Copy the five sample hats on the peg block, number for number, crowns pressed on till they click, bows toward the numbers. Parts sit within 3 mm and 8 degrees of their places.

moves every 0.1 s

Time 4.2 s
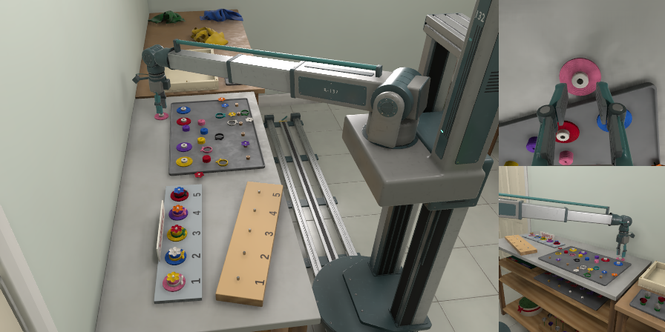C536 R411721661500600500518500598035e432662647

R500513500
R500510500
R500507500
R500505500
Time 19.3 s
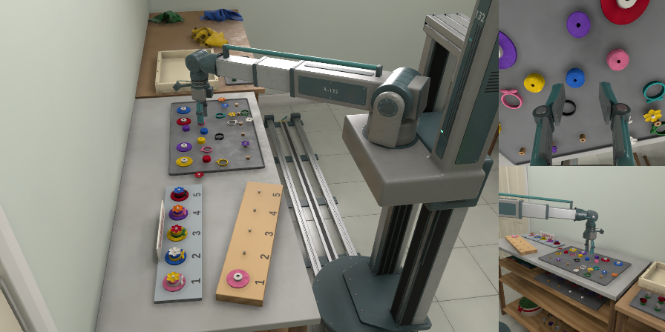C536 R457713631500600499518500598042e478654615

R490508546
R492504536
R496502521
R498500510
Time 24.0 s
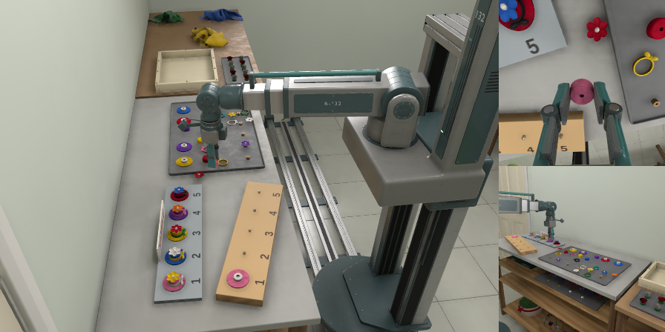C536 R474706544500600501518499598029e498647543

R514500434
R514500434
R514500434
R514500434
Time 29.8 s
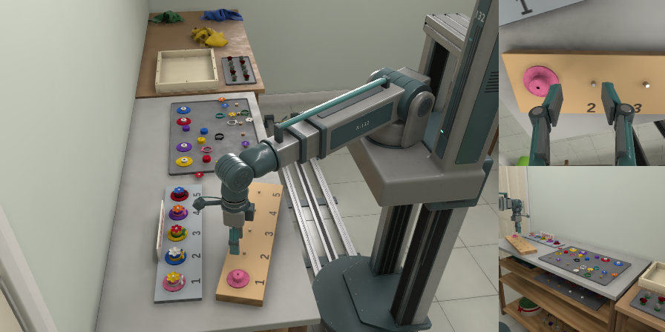C536 R493708460500600499512501599048e514649473

R495499569501493500500
R495500568501493500500
R495500568501493500500
R495500569501493500500
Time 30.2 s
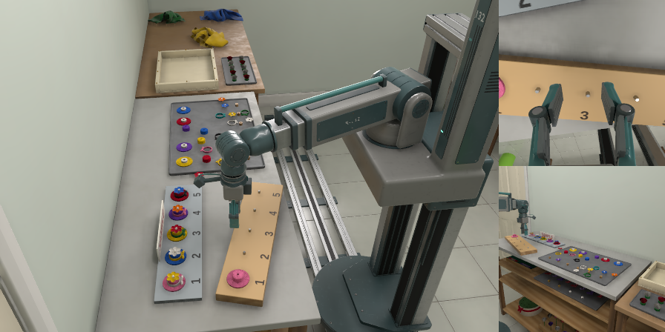C536 R492707484500600499503501600048e514648493

R495500569501493501500
R495500569501493501500
R495500569501494500500
R495500569501494500500
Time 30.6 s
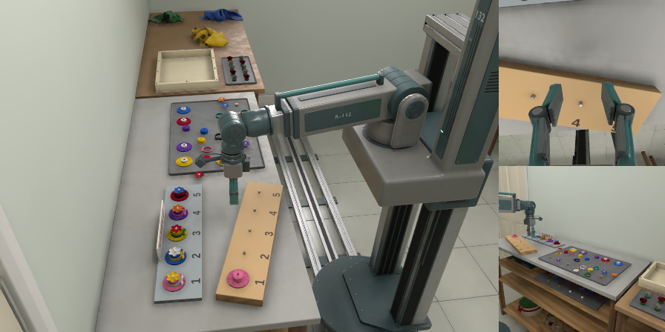C536 R490707508500600499495501600048e515648513

R495501569501493500500
R495501569501493500500
R495501569501493500500
R495500569501493500500
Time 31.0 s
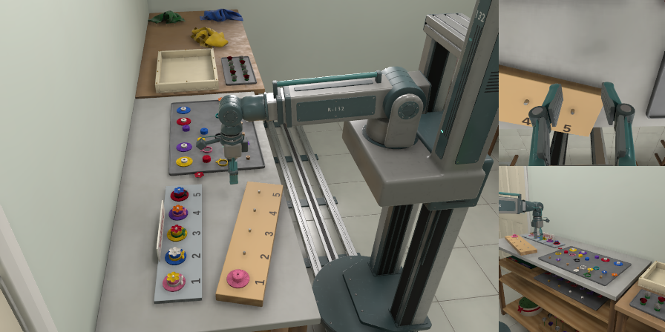C536 R489707532500600499487501599048e514648532

R495500570501493500500
R495500570501493500500
R495500570501493500500
R495500569501493500500
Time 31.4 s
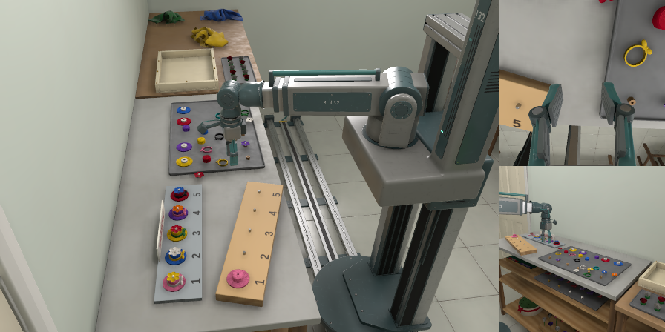C536 R488707556500600499479501598048e512648551

R494500569501493500500
R494500569501494500500
R494500570501494500500
R495500570501493500500
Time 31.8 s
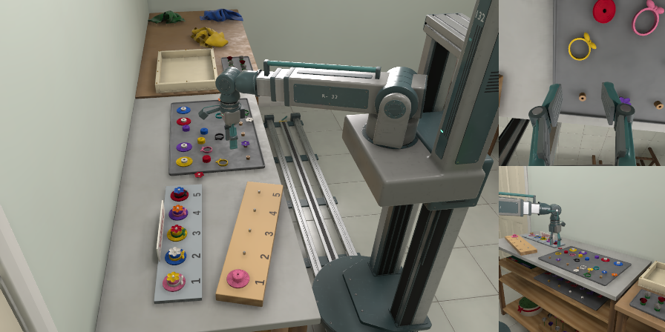C536 R487707580500600499471501596048e510648571

R495501569501493500500
R495502569501493500500
R494505568501493500500
R495509568501493500500
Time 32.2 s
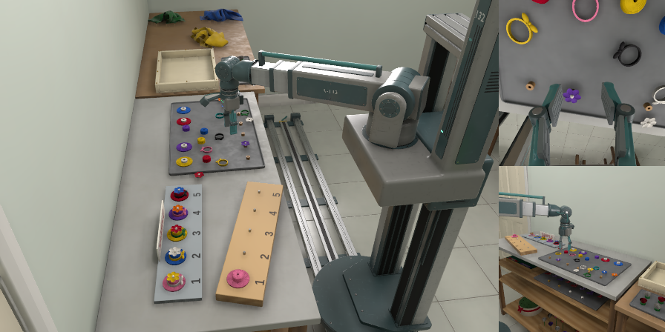C536 R485708604500600499463501593048e507649591

R495514568501493500500
R495517567501494500500
R495516564501494500500
R496514559500495500500
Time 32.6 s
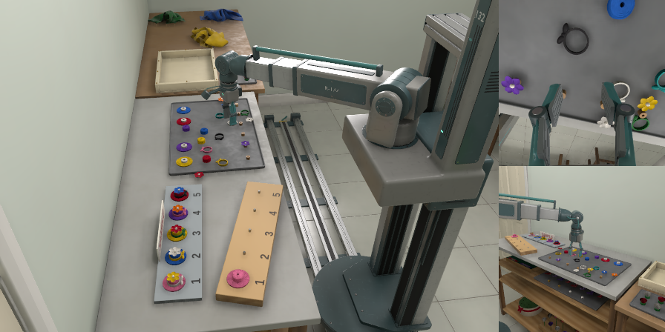C536 R484713627500600500456500590048e503654612

R497509549500496500500
R498505538
R498502522501499500500
R500500510501499500500
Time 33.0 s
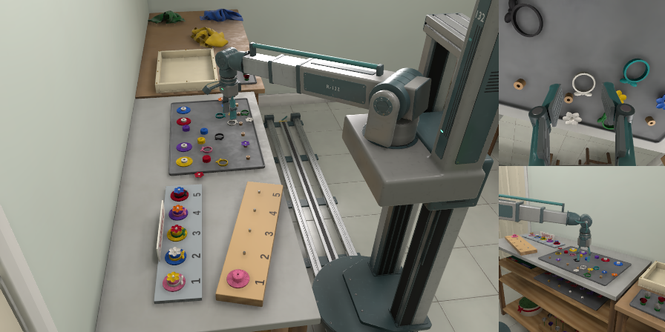C536 R483716642500600499452501588048e502656625

hold
hold
hold
R503510501500498500500
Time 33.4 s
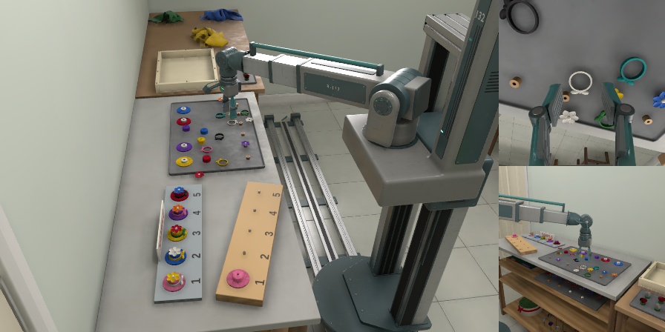C536 R483716642500600500452500588048e502656626

R507520501500496500500
R507526501
R504524500
R501517500
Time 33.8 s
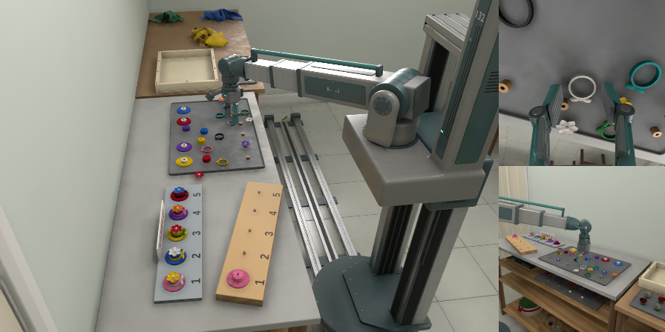C536 R485724642500600500449500586048e503662626

R500511500
hold
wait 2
R500500500500500500460
R500500500500500500460
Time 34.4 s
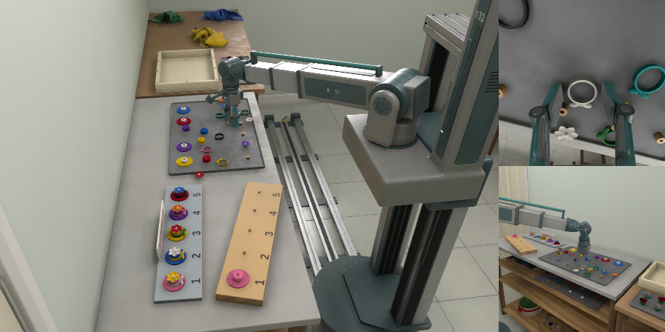C536 R485726642500600500449500586048e503664626

R500500500500500500460
hold
R500500500500500500461
hold
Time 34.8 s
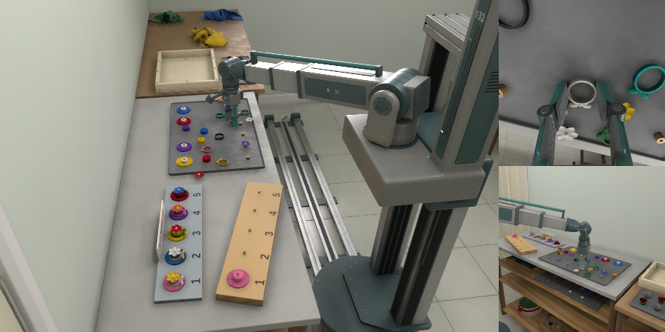C536 R485726642500600500449500586035e503664626

hold
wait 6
R500489500
R500478499
R501465492
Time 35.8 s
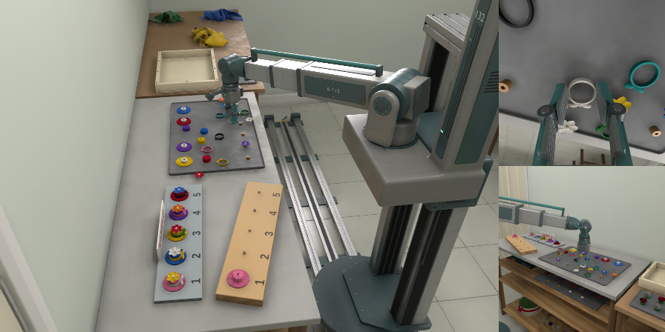C536 R485721642500600500449500586035e503662626

R501461481500502500500
R502462465500503500500
R502468451500505500500
R504478441500505500500
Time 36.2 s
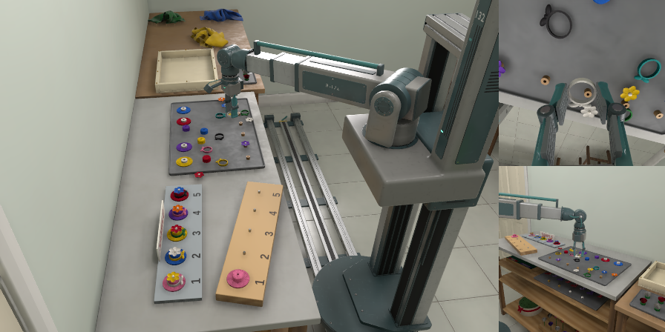C536 R486709630500600500452500588035e505651616

R504487436500505500500
R504494434499505500500
R504498434499506500500
R504500434499506500500
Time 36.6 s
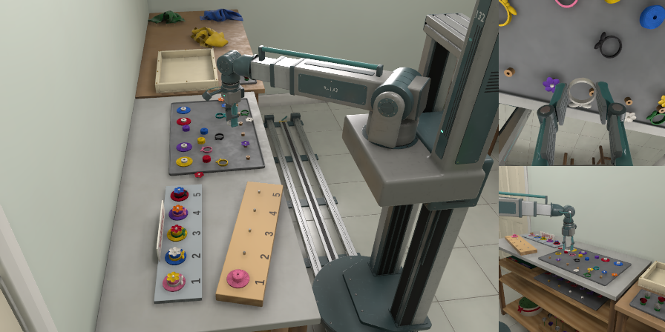C536 R487706607500600500458500591035e507648596

R504500434499506500500
R504500434499505500500
R504500434499505500500
R504500434500505500500
